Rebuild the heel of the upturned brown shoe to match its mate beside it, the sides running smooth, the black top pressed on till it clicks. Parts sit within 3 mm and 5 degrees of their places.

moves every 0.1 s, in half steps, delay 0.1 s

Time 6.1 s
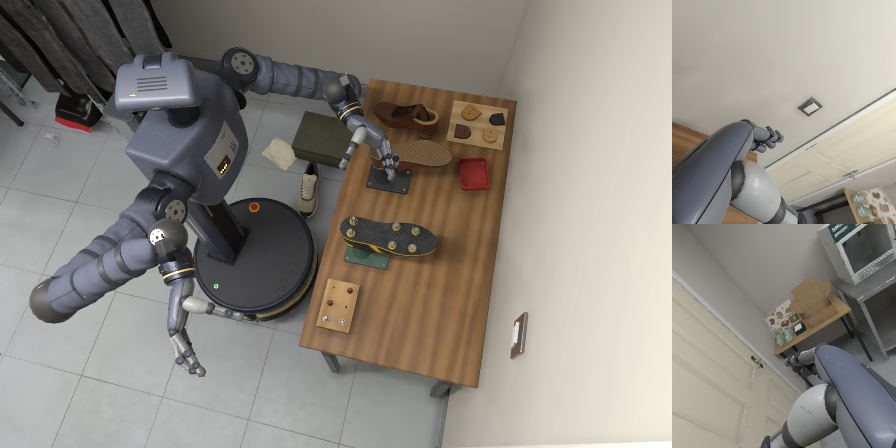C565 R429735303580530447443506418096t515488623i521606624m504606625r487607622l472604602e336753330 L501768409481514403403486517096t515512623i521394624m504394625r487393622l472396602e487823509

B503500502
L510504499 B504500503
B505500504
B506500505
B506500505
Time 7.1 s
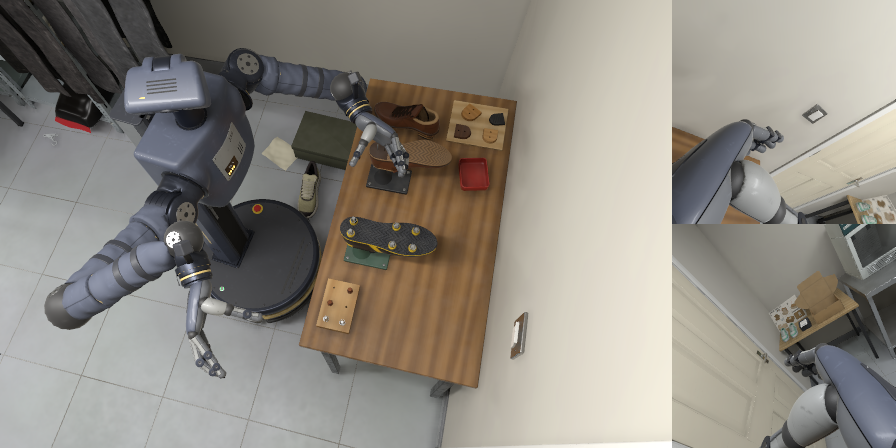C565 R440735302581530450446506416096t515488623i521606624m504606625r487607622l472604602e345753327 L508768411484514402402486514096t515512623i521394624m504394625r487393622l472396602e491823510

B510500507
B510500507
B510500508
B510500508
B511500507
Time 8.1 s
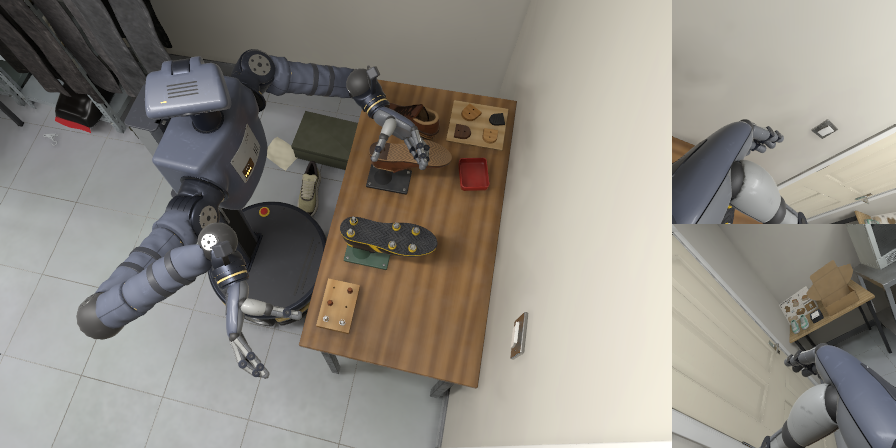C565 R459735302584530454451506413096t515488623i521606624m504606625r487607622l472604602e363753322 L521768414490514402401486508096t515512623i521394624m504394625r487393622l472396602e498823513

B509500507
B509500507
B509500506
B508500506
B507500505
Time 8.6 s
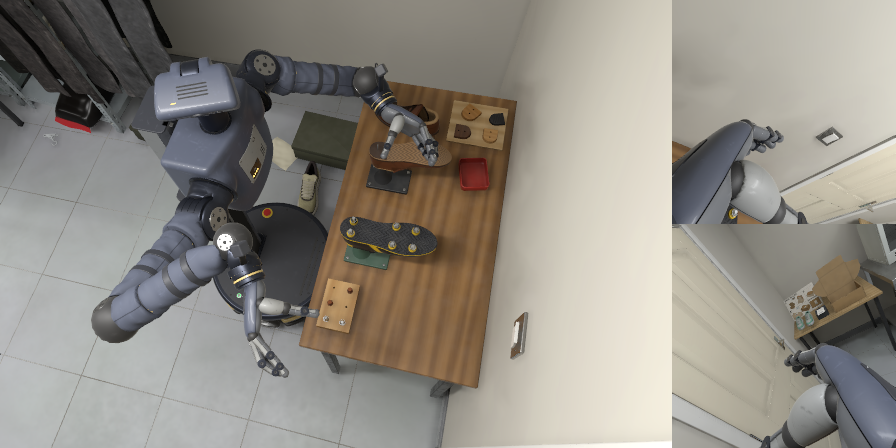C565 R468735303585530457453506412096t515488623i521606624m504606625r487607622l472604602e371753319 L527768416492514401401486506096t515512623i521394624m504394625r487393622l472396602e502823514

B507500505
B506500504
B505500504
B504500503
B503500502
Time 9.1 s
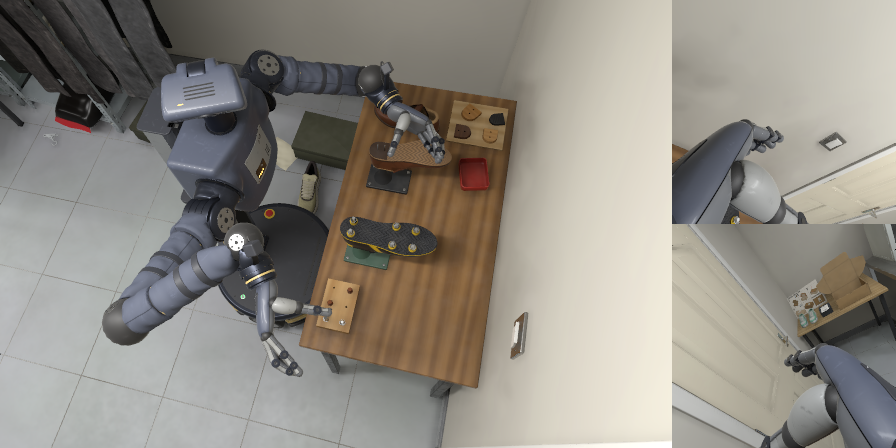C565 R473735303586530458454506411096t515488623i521606624m504606625r487607622l472604602e377753318 L531768418494514401401486504096t515512623i521394624m504394625r487393622l472396602e504823515

B502500501
hold
hold
hold
hold
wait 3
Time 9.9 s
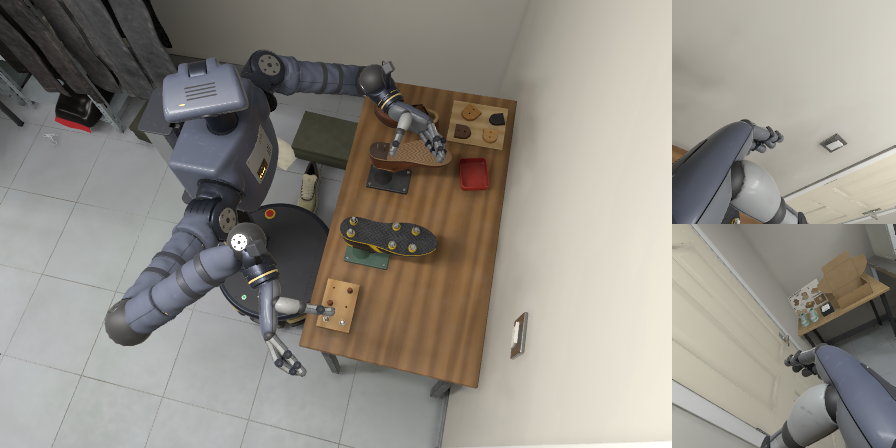C565 R474735303586530458455506411096t515488623i521606624m504606625r487607622l472604602e379753318 L531768418494514401401486504096t515512623i521394624m504394625r487393622l472396602e504823515

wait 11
B500500497
B500500486
B500500469
R496500498 L497500497 B500500457
B501500456
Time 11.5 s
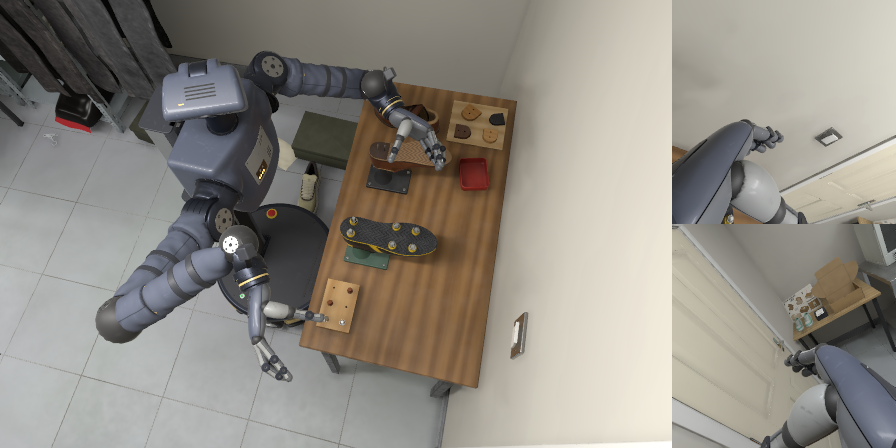C565 R467735300584530454450506413096t515488623i521606624m504606625r487607622l472604602e373753319 L530768412489514402401486509096t515512623i521394624m504394625r487393622l472396602e507823511

R494498500 B503500464
hold
hold
R508500503
hold
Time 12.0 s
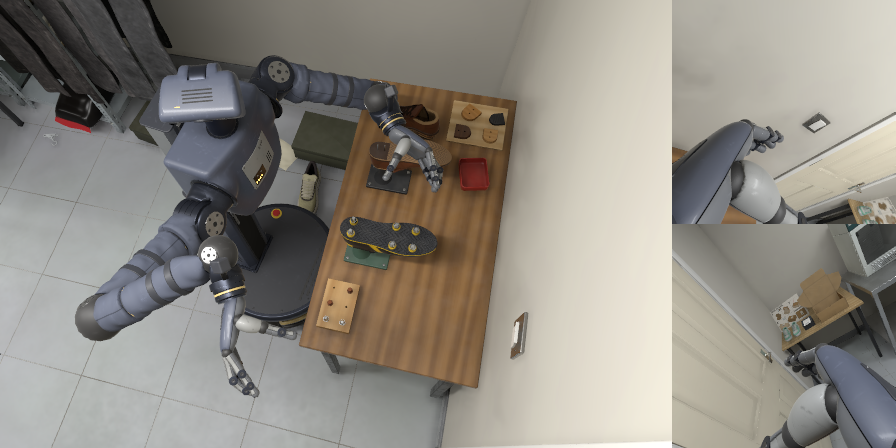C565 R456735294580530448444506418096t515488623i521606624m504606625r487607622l472604602e362754321 L527768400481514403402485517096t515512623i521394624m504394625r487393622l472396602e513823501

hold
R497500500 L497498500
hold
hold
L501500502
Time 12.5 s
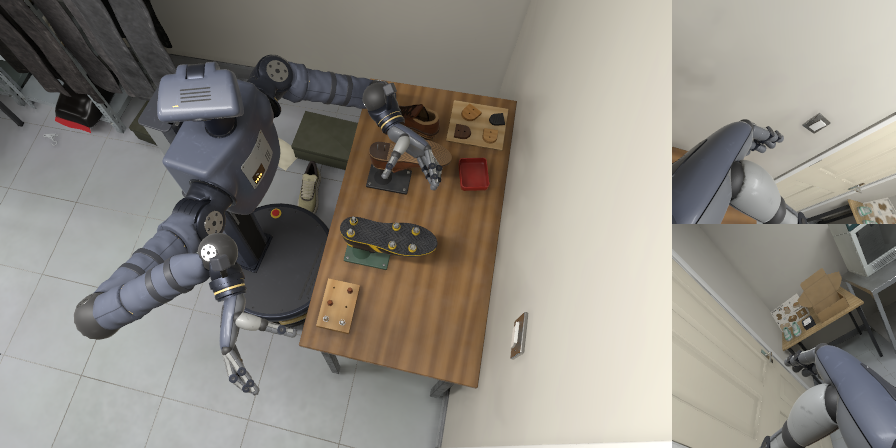C565 R456735295580530448444506417096t515488623i521606624m504606625r487607622l472604602e362753322 L526768401482514403402486516096t515512623i521394624m504394625r487393622l472396602e512823501

hold
hold
Li498500500m500512501r500507501l500501500
Li496500500m500543488r500533498l502518507
Li495500500m501558464r502561474l505549500
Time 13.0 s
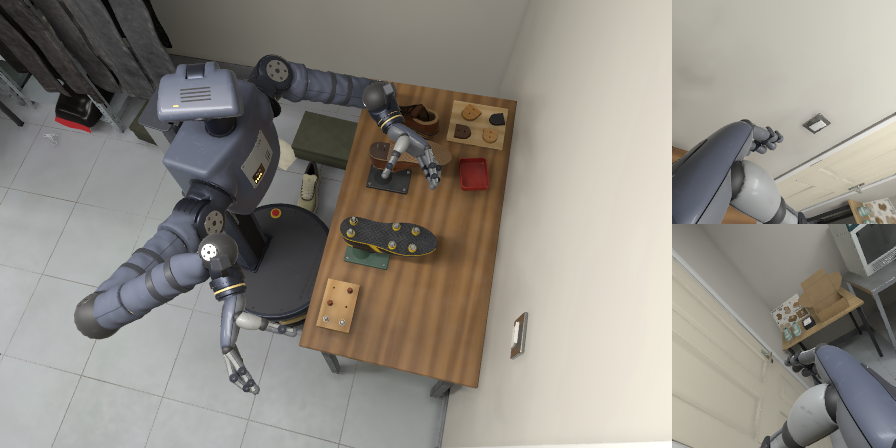C565 R456735295580530448444506417096t515488623i521606624m504606625r487607622l472604602e362753322 L526768402482514403402486516096t515512623i520394624m504403626r487399622l472397603e512823501

Lm502542455r502553453l507562474
Li498500500m502518467r504528453l505541454
L500500500r502506474l503514463
Lm500502493r500501492
Lm500500496r500500495l501499493
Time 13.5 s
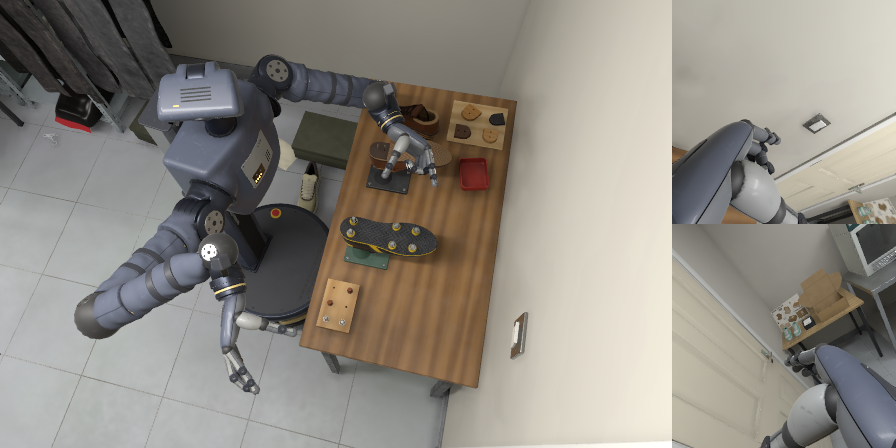C565 R456735295580530448444506417096t515488623i521606624m504606625r487607622l472604602e362753322 L526768402482514403402486516071t515512623i515395624m506457578r490460570l479462565e512823501

L503506503500502500500t500493501i500507501l500499496
L511516509503504497500t500488502i500511502
L521530519503508495500t500487501i500512501
L529544528502512493500t500488500i500512500
L538556541501514492500t500498500i500504500m500500499
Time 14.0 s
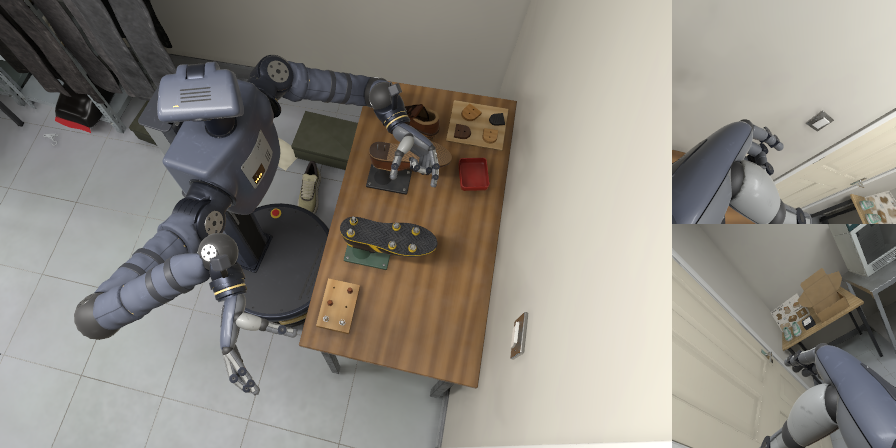C565 R455735295580530448444506417096t515488623i521606624m504606625r487607622l472604602e362753322 L529773404478516404403488521052t515499625i515407626m506456575r490460566l479461560e511824506

L544566554498516489500t501482500i501519500m500500497r500499498l500500498
L546568569491514489500t500495500i500505500m500500499r500499500l500500499e445542577
L545562583478510493500t501479498i501519498m500500498r500499498l500500498e431550573
L540546592467504499500t499506499i499492499m500500502r500500501l501500501e425552563
L536522596457496508500i499491500e423556540
